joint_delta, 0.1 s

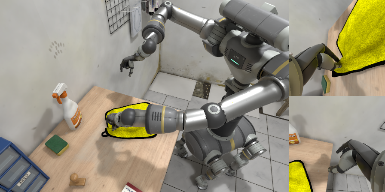R joints 126 60 -122 117 -128 76 -46, 611 -296 1062, 37 20 -91, 47 -88 0, 33, tips 12 8 105, 12 71 105, 5 36 63, -8 34 55, -18 33 50. L joints 88 4 -85 38 106 -45 -78, 765 -49 944, 42 0 -91, 0 100 0, 0, tips 11 -33 105, 14 -46 106, 6 -38 53, -8 -36 47, -18 -35 43. Torso joints 247. Camera 804 466 1653, -26 -66 -71, -92 38 -1

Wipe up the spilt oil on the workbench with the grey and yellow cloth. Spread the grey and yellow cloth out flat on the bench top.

R500500500501500501501501t500500500i500500500m500500500r500500500l500499499 L489446536373526473404500t508461475i510541471m500500500r500500500l500500500
